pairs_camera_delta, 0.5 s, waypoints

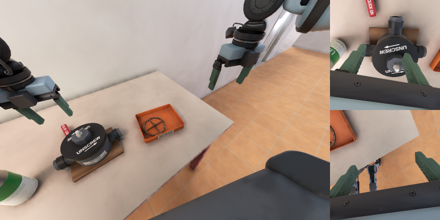R 217 -96 389, 0 69 72, 95 -22 22, 110. L -361 19 359, 1 70 72, 90 -31 29, 70. Base. Camera 462, 0 -70 -72

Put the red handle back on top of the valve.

R: position x=+0 y=+0 z=+0 | L: position x=-84 y=+0 z=+61 rotation rx=+0.3 ry=-10.3 rz=-9.9
